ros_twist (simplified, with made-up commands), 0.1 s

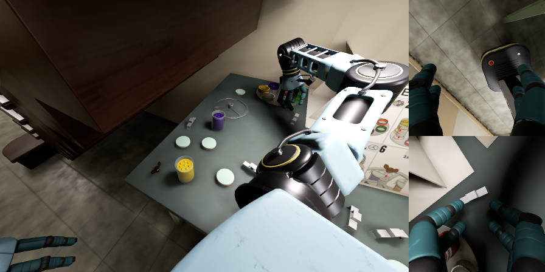R 187 -729 82, -39 -12 -91, 31 92 -25, 35, tips 19 -26 131, 19 25 131, -19 25 131, -19 -25 131. L 364 178 50, 0 0 -100, -34 -94 0, 112, tips 19 66 131, 19 -66 131, -19 -66 131, -19 66 131. Base. Head -47 46. Camera 107 -60 439, 47 -51 -72, -73 -68 0

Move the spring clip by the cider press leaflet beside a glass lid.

right_twist: {linear: {x: -0.079, y: -0.030, z: -0.006}, angular: {x: 0.50, y: 0.49, z: 0.76}}
right_gripper: {position: 0.035}
right_thumb: {thumb_x: 0.000, thumb_y: 0.000, thumb_z: 0.000}
right_index: {index_x: 0.000, index_y: 0.000, index_z: 0.000}
right_middle: {middle_x: 0.000, middle_y: 0.000, middle_z: 0.000}
right_ring: {ring_x: 0.000, ring_y: 0.000, ring_z: 0.000}
left_twist: {linear: {x: 0.000, y: 0.000, z: 0.000}, angular: {x: 0.00, y: 0.00, z: 0.00}}
left_gripper: {position: 0.112}
left_thumb: {thumb_x: 0.000, thumb_y: 0.000, thumb_z: 0.000}
left_index: {index_x: 0.000, index_y: 0.000, index_z: 0.000}
left_middle: {middle_x: 0.000, middle_y: 0.000, middle_z: 0.000}
left_ring: {ring_x: 0.000, ring_y: 0.000, ring_z: 0.000}
cmd_vel: {linear: {x: 0.000, y: 0.000}, angular: {z: 0.00}}
head: {pan: 0.00, tilt: 0.00}
